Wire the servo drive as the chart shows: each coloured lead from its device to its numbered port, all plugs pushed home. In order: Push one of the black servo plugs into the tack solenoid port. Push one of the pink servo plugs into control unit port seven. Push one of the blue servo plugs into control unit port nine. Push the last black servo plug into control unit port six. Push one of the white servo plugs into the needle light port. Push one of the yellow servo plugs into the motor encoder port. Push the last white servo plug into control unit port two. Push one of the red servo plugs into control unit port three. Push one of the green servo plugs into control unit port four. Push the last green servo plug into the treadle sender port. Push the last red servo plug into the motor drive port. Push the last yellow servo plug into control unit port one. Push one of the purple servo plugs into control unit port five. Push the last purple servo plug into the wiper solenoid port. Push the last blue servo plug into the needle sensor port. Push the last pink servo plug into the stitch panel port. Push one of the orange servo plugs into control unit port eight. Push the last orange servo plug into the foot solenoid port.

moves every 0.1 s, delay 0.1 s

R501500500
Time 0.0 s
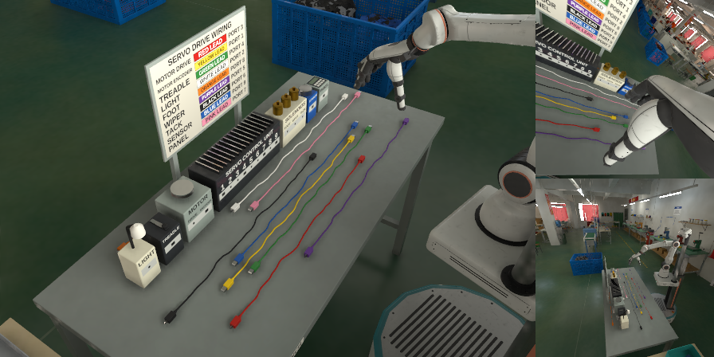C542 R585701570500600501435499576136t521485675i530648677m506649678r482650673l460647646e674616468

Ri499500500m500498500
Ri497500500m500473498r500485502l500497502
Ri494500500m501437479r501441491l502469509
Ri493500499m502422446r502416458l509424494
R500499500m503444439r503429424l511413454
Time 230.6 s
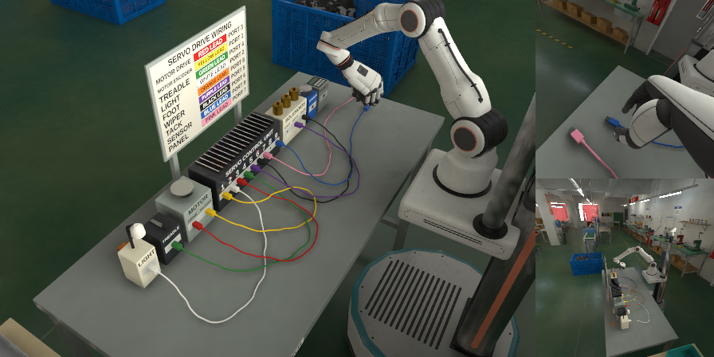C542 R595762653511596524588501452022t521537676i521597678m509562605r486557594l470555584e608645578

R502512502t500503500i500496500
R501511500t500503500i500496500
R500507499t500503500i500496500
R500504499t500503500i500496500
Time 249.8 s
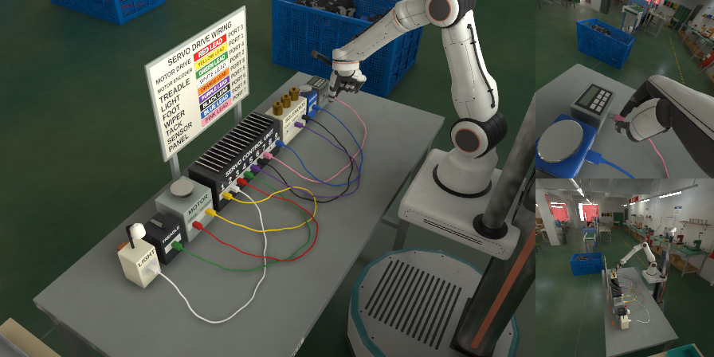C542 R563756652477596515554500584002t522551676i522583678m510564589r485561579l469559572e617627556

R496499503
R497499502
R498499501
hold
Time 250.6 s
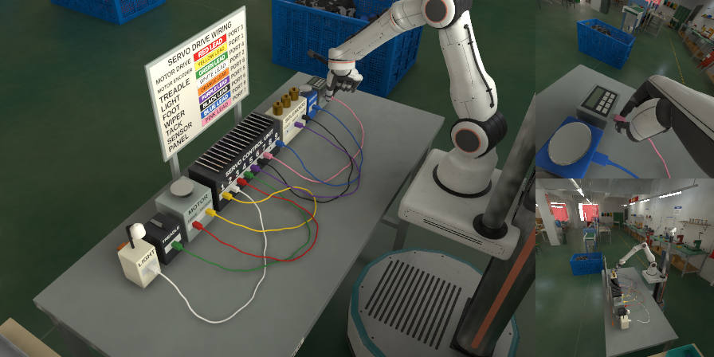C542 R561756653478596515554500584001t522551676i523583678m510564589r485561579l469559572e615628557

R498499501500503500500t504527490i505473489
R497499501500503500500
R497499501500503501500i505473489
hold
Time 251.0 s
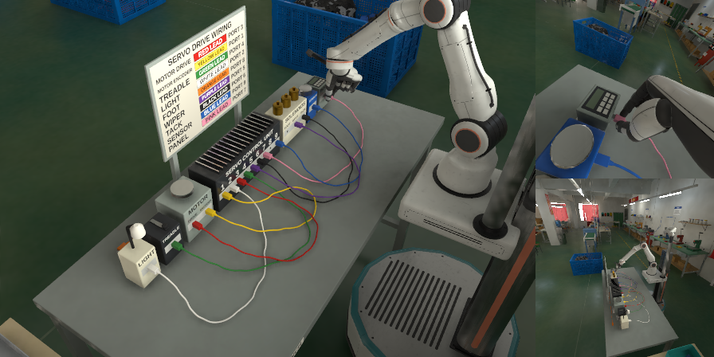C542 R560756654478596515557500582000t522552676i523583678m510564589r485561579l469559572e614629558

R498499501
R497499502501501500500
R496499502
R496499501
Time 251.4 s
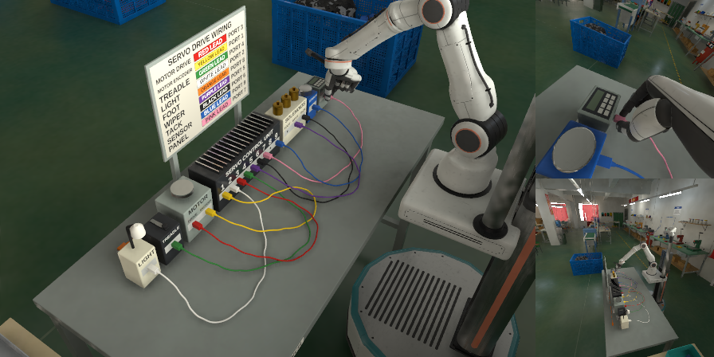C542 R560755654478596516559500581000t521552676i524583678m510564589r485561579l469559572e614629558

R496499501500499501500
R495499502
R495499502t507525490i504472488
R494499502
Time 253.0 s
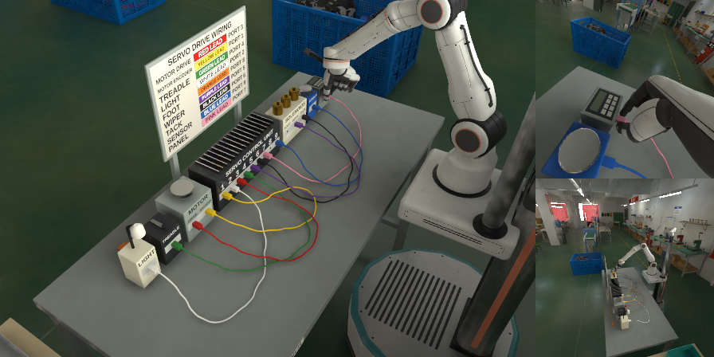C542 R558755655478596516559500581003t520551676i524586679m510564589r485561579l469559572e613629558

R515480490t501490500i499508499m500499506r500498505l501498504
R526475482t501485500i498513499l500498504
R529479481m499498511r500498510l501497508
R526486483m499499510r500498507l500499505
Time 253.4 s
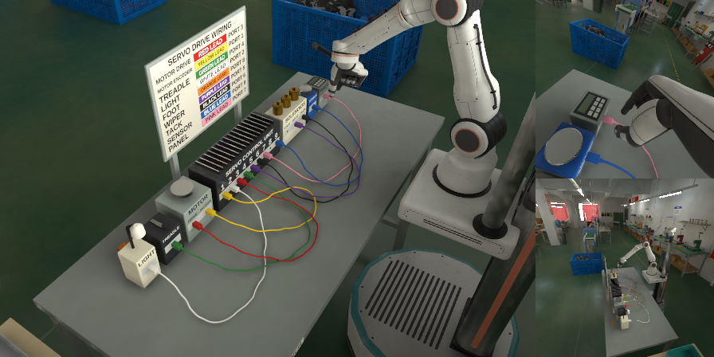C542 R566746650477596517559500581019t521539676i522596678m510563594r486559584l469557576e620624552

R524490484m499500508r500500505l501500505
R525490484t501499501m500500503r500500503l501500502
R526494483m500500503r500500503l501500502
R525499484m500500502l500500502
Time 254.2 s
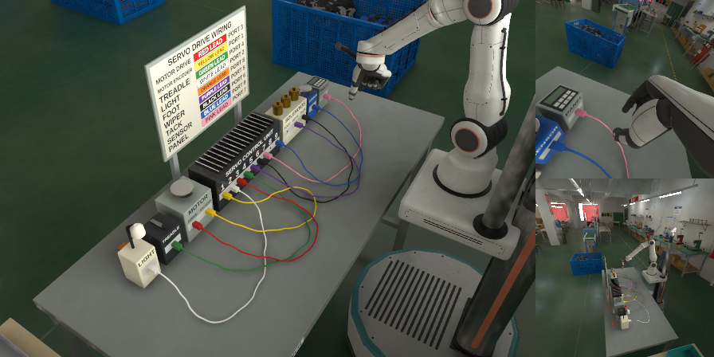C542 R582743639477596516559500581025t521534677i522600678m509561605r486557594l469556584e634617539

hold
R500499499 B500505500
B501514500
B502524500
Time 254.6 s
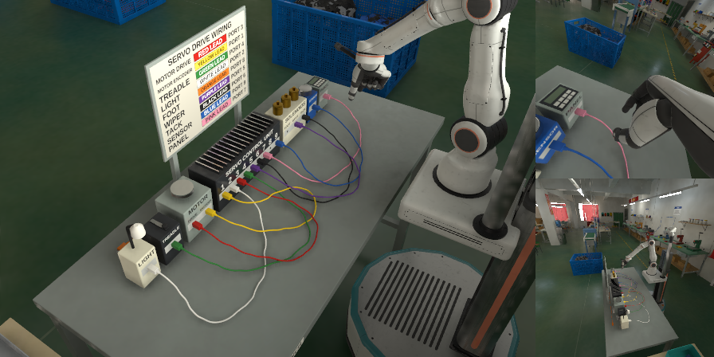C542 R581743638477596516559501581025t521534677i522600678m509561605r486557594l470555585e633617537

B503533500
B504541500
B505548500
B505555500
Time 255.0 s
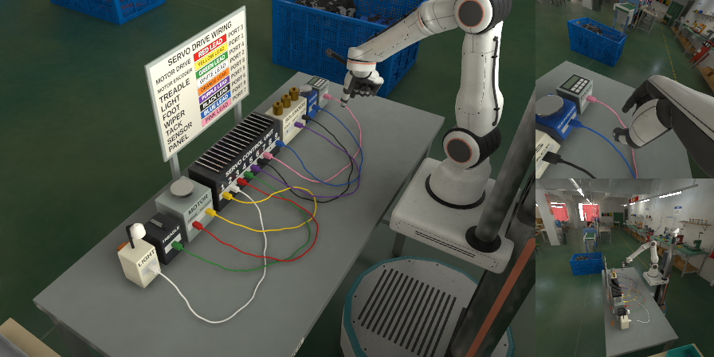C542 R570743624477596516559500581025t521534677i522600678m509561605r486557594l470555585e622617523

B505561500
B506564500
B506567499
B506568499
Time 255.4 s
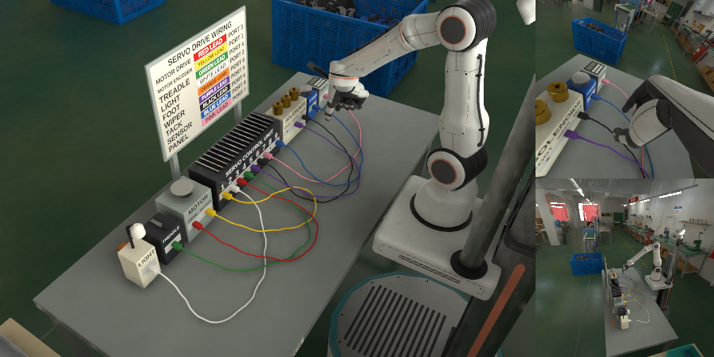C542 R553743602478596516559500581025t521534677i522600678m509561605r486557594l470555585e605617501

B506568500
B506566500
B506562500
B505557500
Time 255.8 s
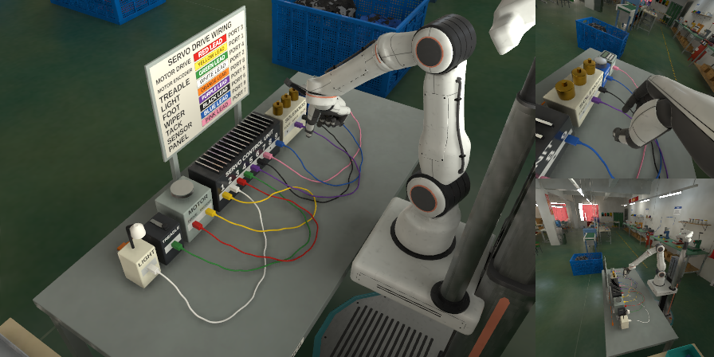C542 R535742578478596516559500581025t521534677i522600678m509561605r486557594l470555585e587617478

B504551500
B504545500
B504537500
B503529500
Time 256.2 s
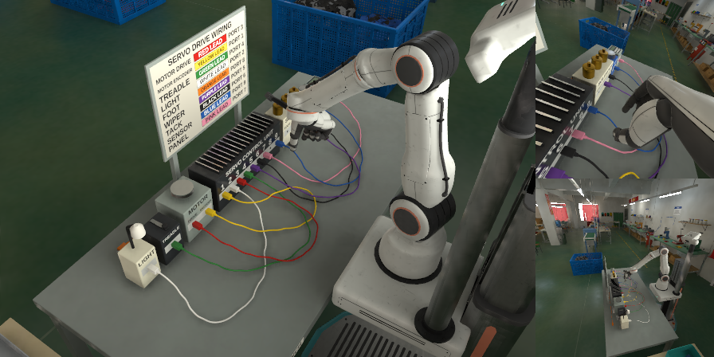C542 R523742562478596516559500581025t521534677i522600678m509561605r486557594l470555585e575617462

B501518500
B500509500
hold
hold
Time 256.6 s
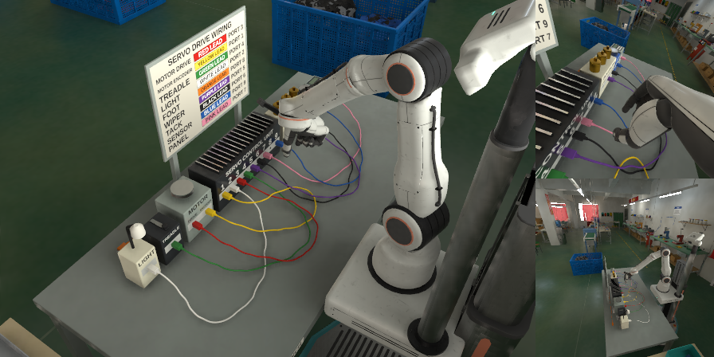C542 R520743558478596516559500581025t521534677i522600678m509561605r486557594l470555585e572617458

R499487497500499500500
R494474492499497500500
R485469482498493500500
R477473472496489500500
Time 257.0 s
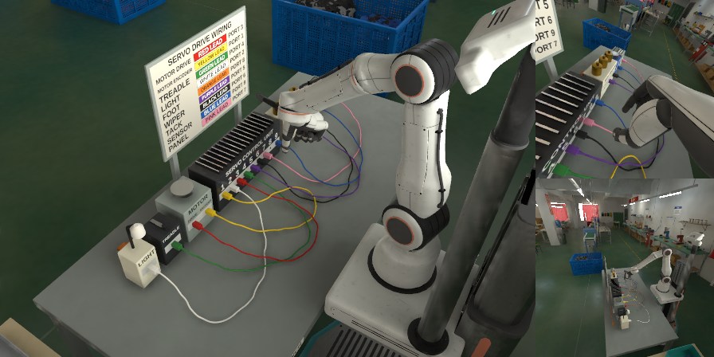C542 R518735556477596515557501582025t521534677i522600678m509561605r486557594l470555585e575617455

R470480464495485500500
R467485460494483500500
R466488459494482500500
R467488461495482501500
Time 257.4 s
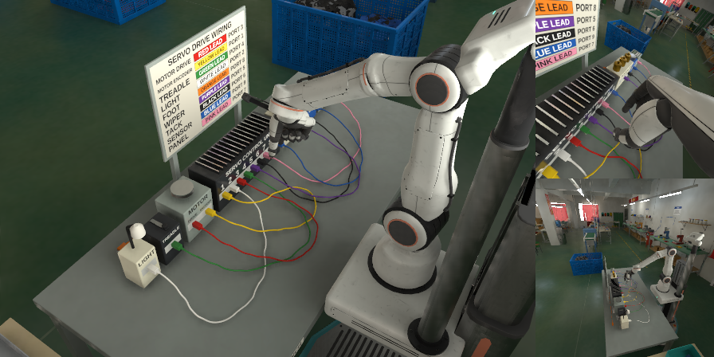C542 R504727537476597502535506594025t521534677i522600678m509561605r486557594l470555585e583615445

R467488461495481501500
R466489460495481501500
R466489460495481501500
R465488458495481501500
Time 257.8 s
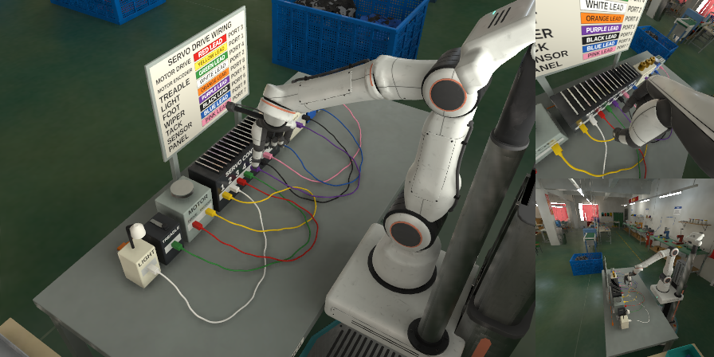C542 R489722519477597491508511599025t521534677i522600678m509561605r486557594l470555585e587615443

R465487459495481502500
R465488460495481502500
R466489460495481502500
R466489459495480501500
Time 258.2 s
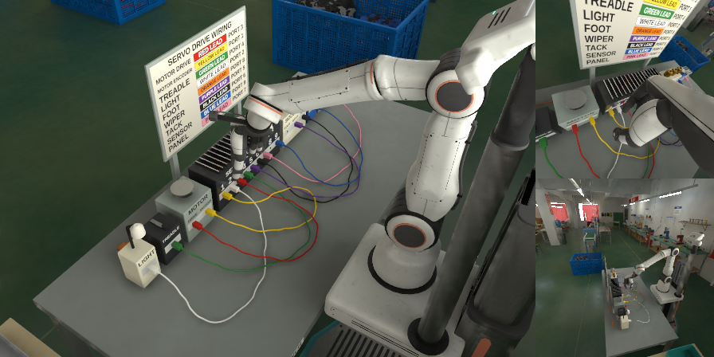C542 R476717503480596481484516598025t521534677i522600678m509561605r486557594l470555585e587615443

R466488460496480502500
R465488461496481503500
R463489462496481503500
R460490467497482503500
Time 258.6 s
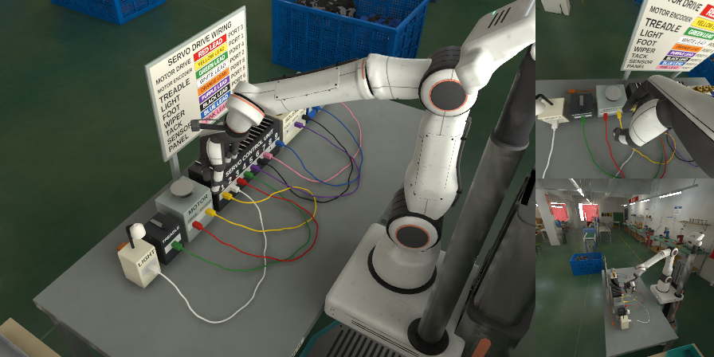C542 R461713485486595472457519588025t521534677i522600678m509561605r486557594l470555585e583615444

R454492480497484503500
R449495495496486503500
R447498506496487504500
R446499512498488505500
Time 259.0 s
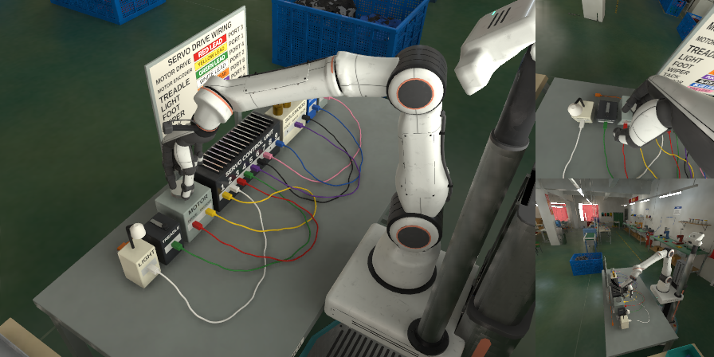C542 R441710478491594466437521575025t521534677i522600678m509561605r486557594l470555585e570617448

R447500515499490507500
R448500515499490508500
R448499514500490509500
R449501514501490510500
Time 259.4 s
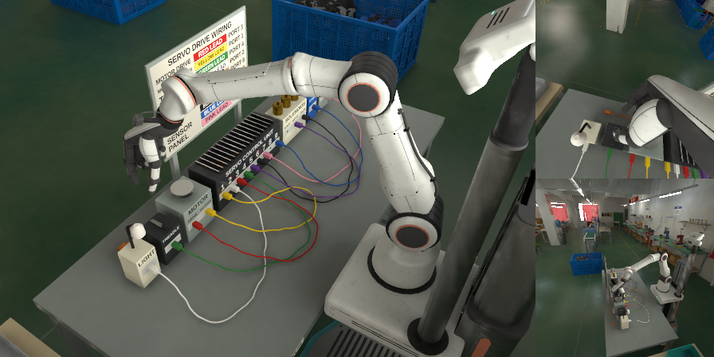C542 R414710483491592463422516561025t521534677i522600678m509561605r486557594l470555585e545626457

R454511513501490510500
R461523512501492509500
R475538508500495507500
R491548504499498505500
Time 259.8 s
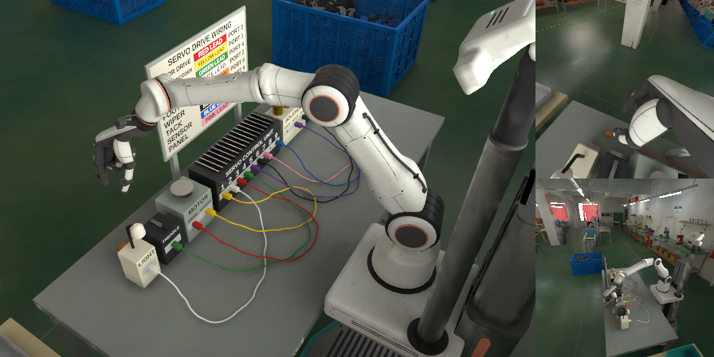C542 R397719487487592462413508549025t522534677i522600678m509561605r486557594l470555585e531636464

R499554502
R501556501
R502557501500502501500
R502554501501502501500
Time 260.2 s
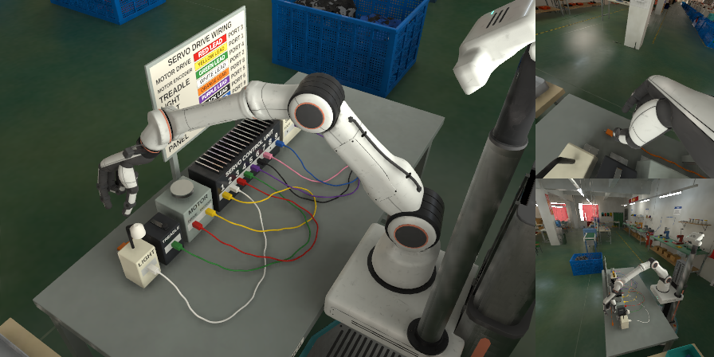C542 R396743488486591462413507549025t521534677i522600678m509561605r486557594l470555585e525642466

R502544501
R502532500501502501500
R502517501
R502506500501501500500
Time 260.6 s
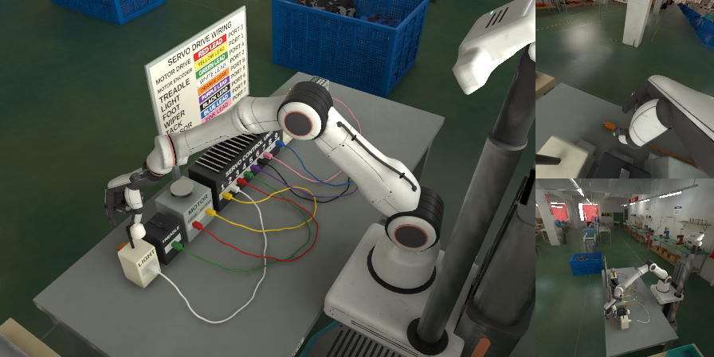C542 R397757488484591463414506551025t521534677i522600678m509561605r486557594l470555585e522647467

hold
R501499500
hold
R501500499500499500500t500504500
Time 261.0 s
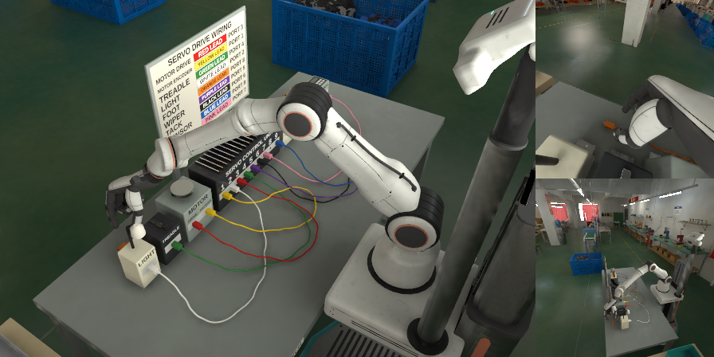C542 R396758488484592464414506551025t521534677i522600678m509561605r486557594l470555585e521647467

R500504494499496501500t500506500i500497501
R499509488499493501500
R498513487499493500500t500505500i500496500
R498512490499494500500t500505500i500493500
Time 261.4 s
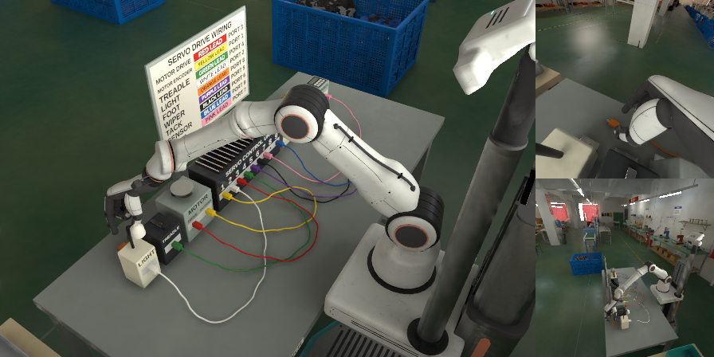C542 R396761484487592462411506545019t522540677i522598679m509561605r486557594l470555585e520649468

R500512494
R501511498t499504500i499494500
R502508500t500505500i500493500
R501506501t500505500i500493500
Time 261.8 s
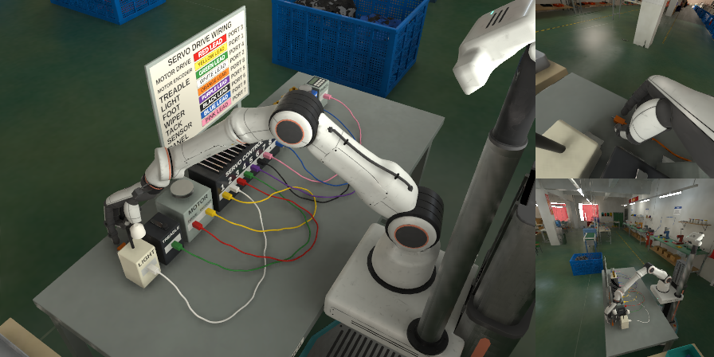C542 R396767482489591461409506541010t521545677i522591679m509561605r486557594l470555585e517652468

R501504501t500505500i501493500
R501504500t500505500i501493500
Rt499500500i501493500
Rt500508497i501492497m500500499r500500499l500500499
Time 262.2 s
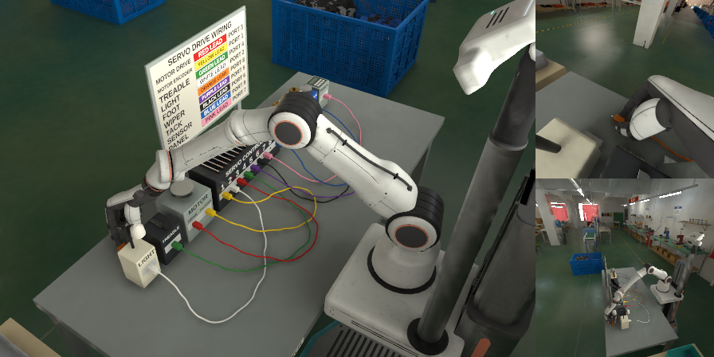C542 R395768482488591461409506541002t522549678i523583679m509562605r486557594l470555585e517653469

R502503499t501516494i502485494m500500496r500500496l501500496
Rt502524492i503480492m500500495
Rm500500495r500500496l501501496
Ri503480492m500500495r500500496l501501496
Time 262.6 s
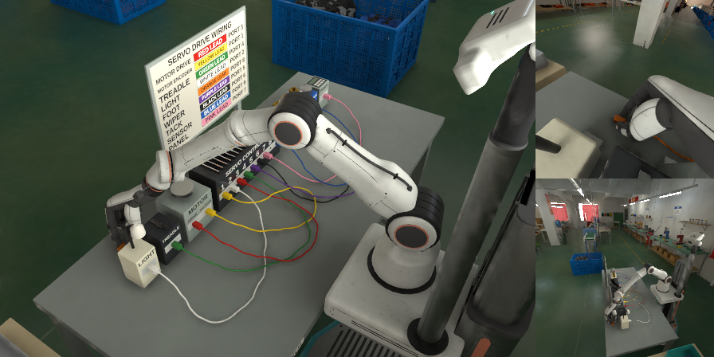C542 R395768482488591461409506541000t521551676i523582678m509562600r486557590l470556581e516653468

Rt503521493m500500496r500501496
R502500499m500500496r500501496l500501497
R502498499500500500500m500500496r500501496l500501497
R502491499500500501500
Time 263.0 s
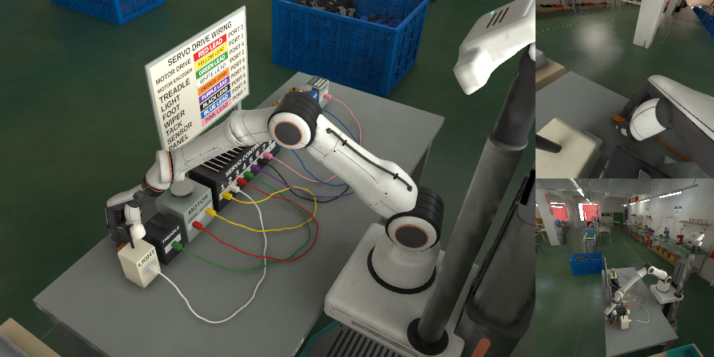C542 R395768482488591461409506541000t521551676i522582678m509562596r486557585l470557577e517653468

R502480500501500502500t503518494i503483494m500500496r500501496l500501497
R502463500502500504500t503516495i502485495m500500496l500501497
R503452499502499505500t502510497i501491497m500501496r499501497
R501445498501500505500t503511497m500501497r499502498l500501498
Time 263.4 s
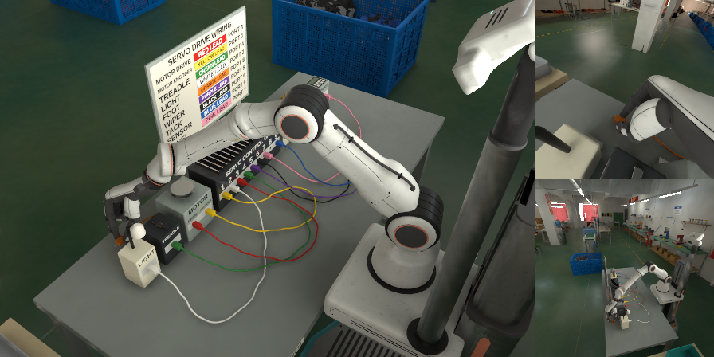C542 R395754482483591463409499541001t521550676i522582678m509563591r486558581l469558573e522645466

R499446496500500505500t503513496i502488496m500501498l500501499
R495448489499500504500t503515495i502485495r500502499
R490450482497501503500t503517494i503483494r500502499
R486456477496502502500t503519494i503481494
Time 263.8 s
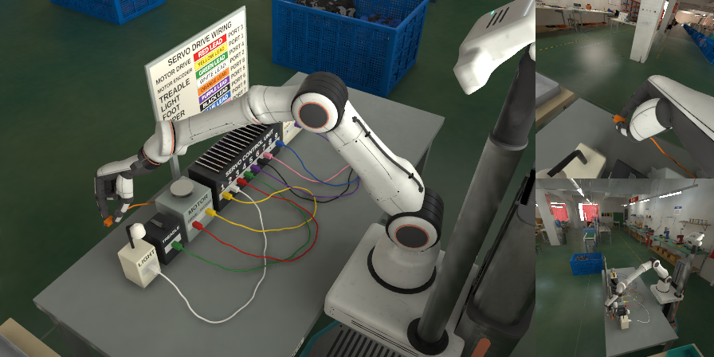C542 R393732477476589462410494542001t521551676i522582678m509564589r486560579l469559572e529637462

R484460475495503501500t504521493i504479492
R482461472494504500500
R483462472494504500500
R483462472495504501500
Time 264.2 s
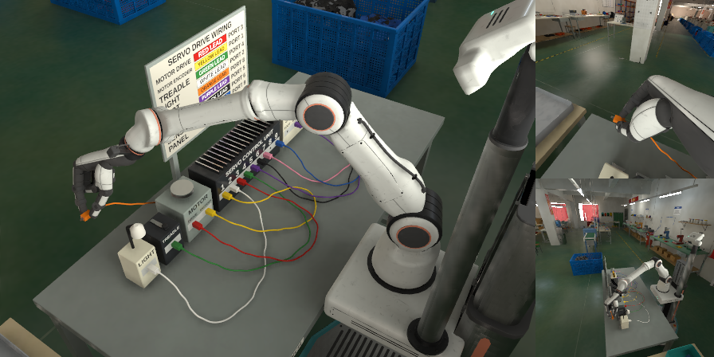C542 R385715465474586456412498548001t521551676i524582678m509564589r486561579l469559572e530636457

R484462473495504502500
R485461475495505502500
R487457477496507503500
R490452480496508505500
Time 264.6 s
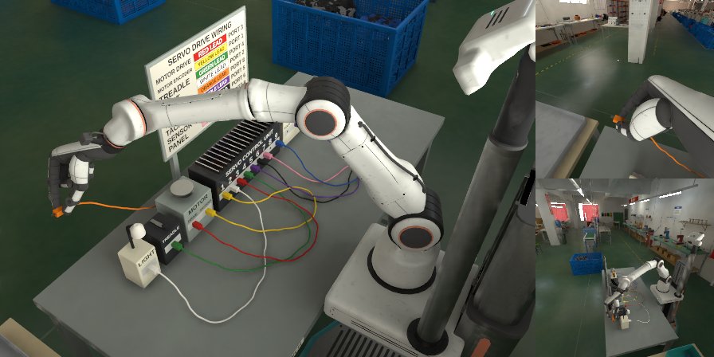C542 R377698453468582453417499555001t521551676i524582678m509564589r486561579l469559572e530635453

R493449485495508506500
R495449488495508506500
R496449489496508507500
R497449490495508508500
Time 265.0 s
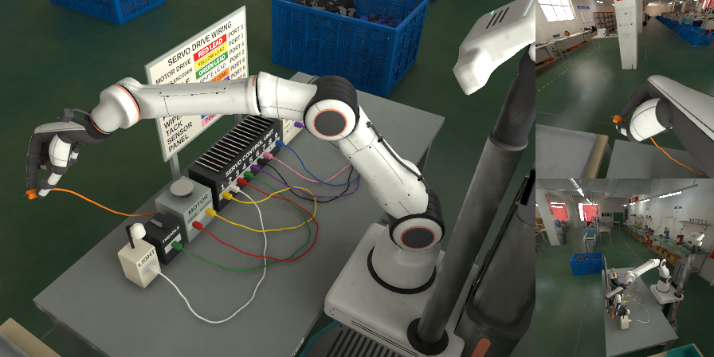C542 R373676447454575452424496565001t521551676i524582678m509564589r486561579l469559572e533632449

R497447491494508508500
R497447490494508508500
R497449490494508509500
R497449490493508510500
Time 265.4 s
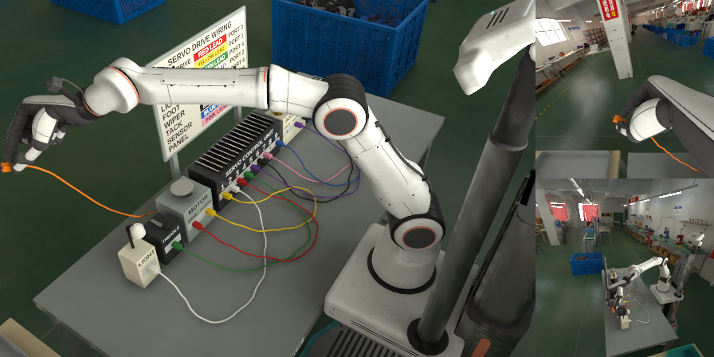C542 R371653443440564452434494575001t521551676i524582678m509564589r486561579l469559572e536630446

R497448490493507510500
R497449490493507510500
R497450490492506511500
R496449490491506512500t505521493i502480493
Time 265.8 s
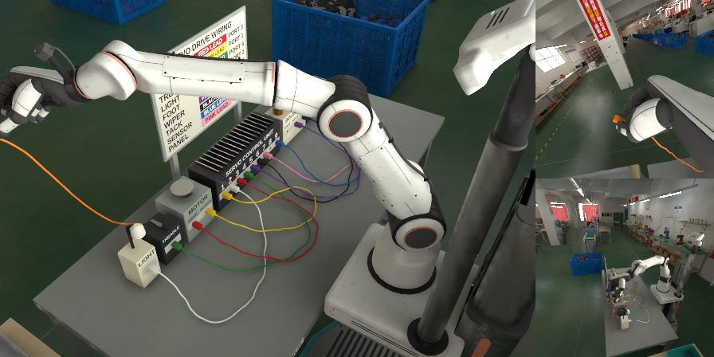C542 R368630438427548452443494582001t521551676i524582678m509564589r486561579l469559572e537629444

R496448490491506512500
R496451490491505513500
R497450491490505514500
R497450490490504514500
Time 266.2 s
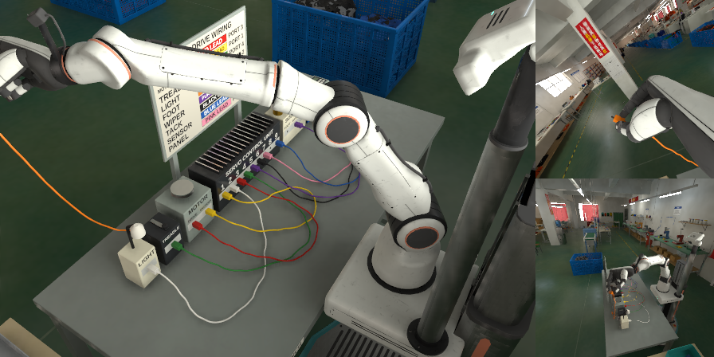C542 R365607434416527453450496587001t522551676i522582678m509564589r486561579l469559572e534631441

R500449489490504513500
R511453485492505510500
R524460481495507506500
R538471478499508499500
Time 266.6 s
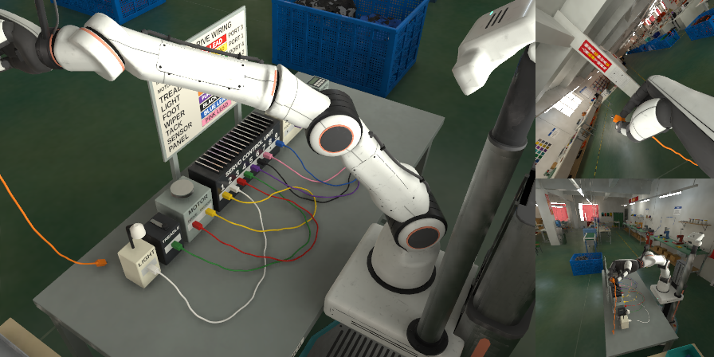C542 R367589429411511456456499590001t522551676i522582678m509564589r486561579l469559572e532633438

R547483477502509494500
R551491478504509492500
R551495478504509491500
R552497477504509492500
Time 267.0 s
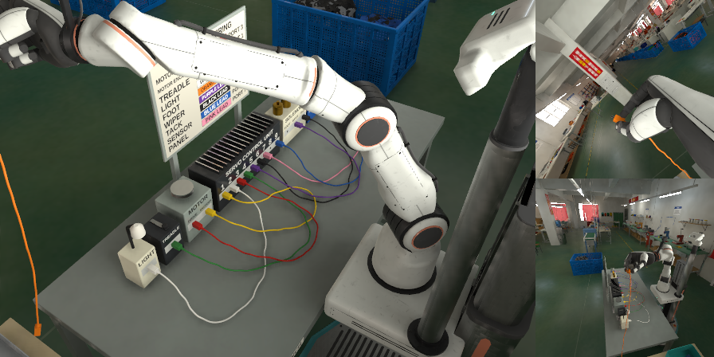C542 R387583420407519469468500595001t522551676i522582678m509564589r486561579l469559572e544626433

R551497477504509493500
R551497477503509494500
R551498478502509495500
R551499478502509496500
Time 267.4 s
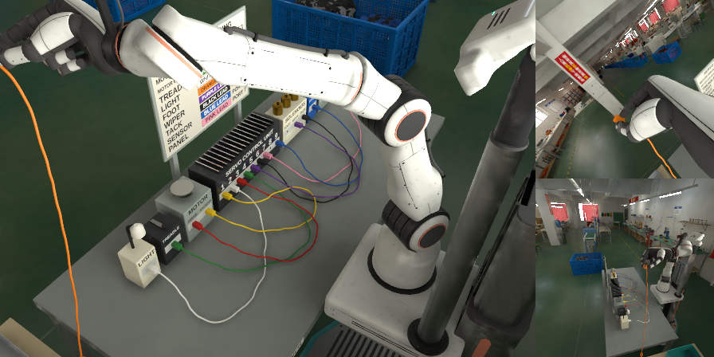C542 R409582411405527483482498598001t522551676i522582678m509564589r486561579l469559572e557621430

R551499478501509497500
R551499478500508498500
R550500478500508499500
R550500479499508501500
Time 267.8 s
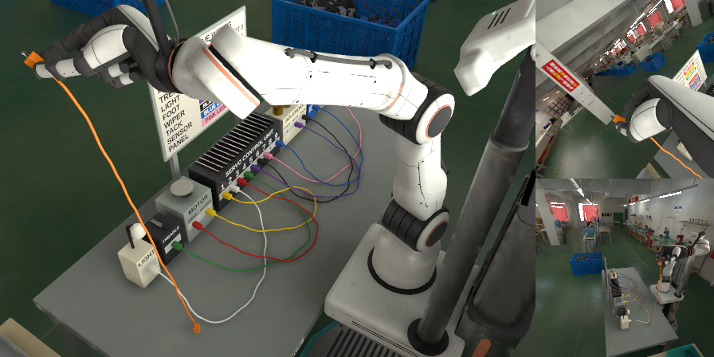C542 R431581402404528496495497600001t522551676i522582678m509564589r486561579l469559572e565619429

R547500479498507502500
R536500485498505501500
R523501490499504500500
R510502497
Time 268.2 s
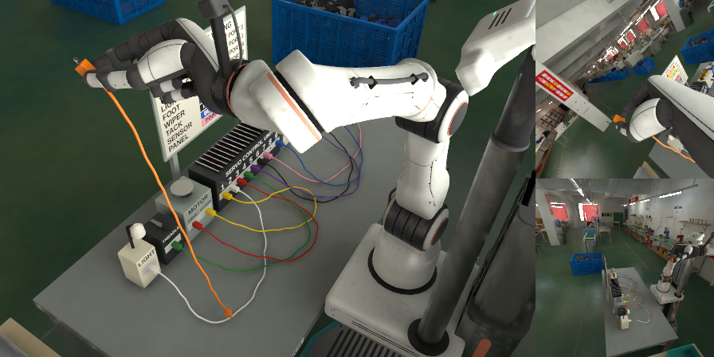C542 R449580395403525504504500600001t522551676i522582678m509564589r486561579l469559572e571618428

R503502500
Rt504518494i503483493
Rt503511497i502489496
Rt503509497i501491497
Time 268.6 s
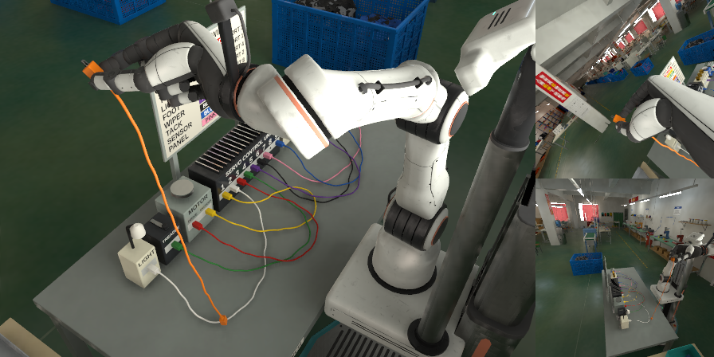C542 R451580394403525505505500600001t522551676i523582678m509564589r486561579l469559572e571618427

hold
R500501502
hold
hold
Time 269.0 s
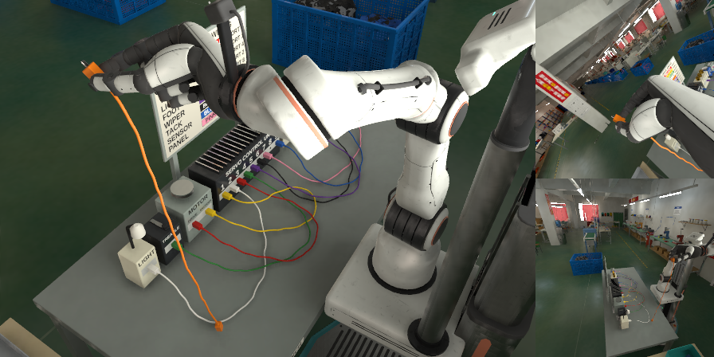C542 R450581394403526505505500600002t523550676i522583678m509564589r486561579l469559572e571618427

R501499502
hold
hold
hold
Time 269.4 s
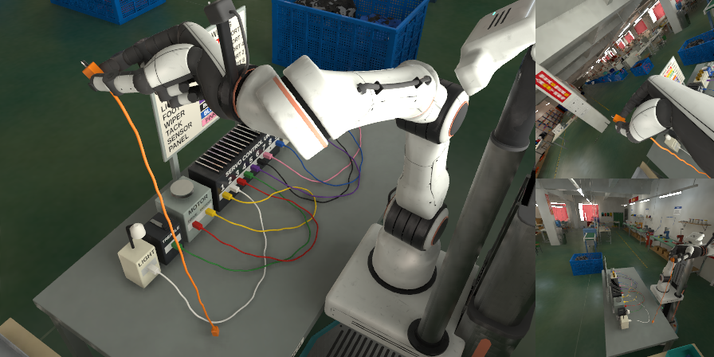C542 R450581394403526505505500600002t523550676i522583678m509564589r486561579l469559572e571618427

hold
hold
Rt501510498
hold
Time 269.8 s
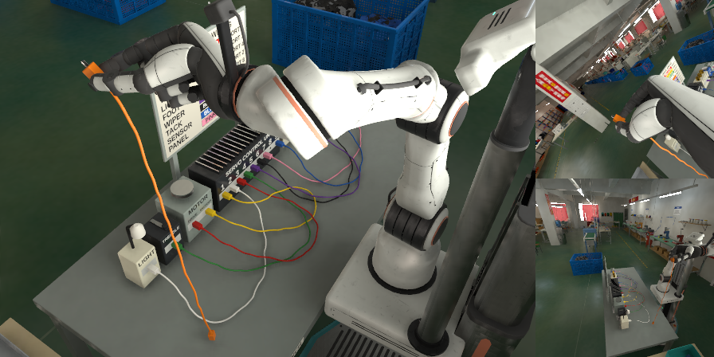C542 R450581394403526505505500600002t523550676i522583678m509564589r486561579l469559572e571618427

hold
hold
hold
hold
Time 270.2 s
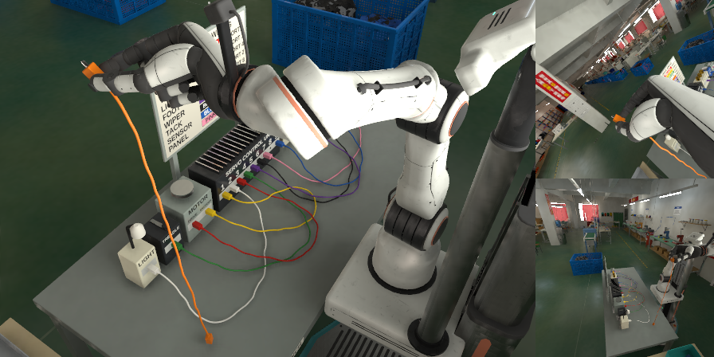C542 R450581394403526505505500600002t522550677i522583678m509564589r486561579l469559572e571618427

hold
hold
hold
hold
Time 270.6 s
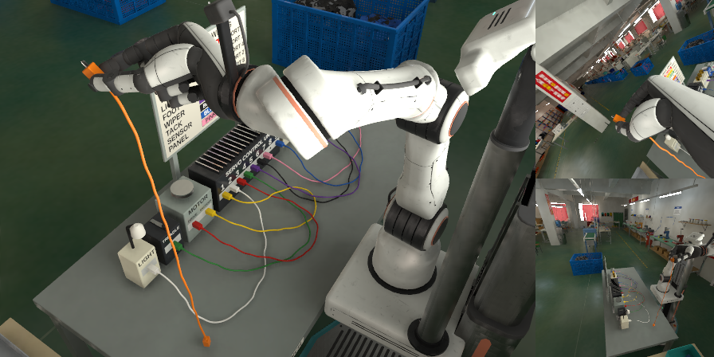C542 R450581394403526505505500600002t522550677i522583678m509564589r486561579l469559572e571618427

hold
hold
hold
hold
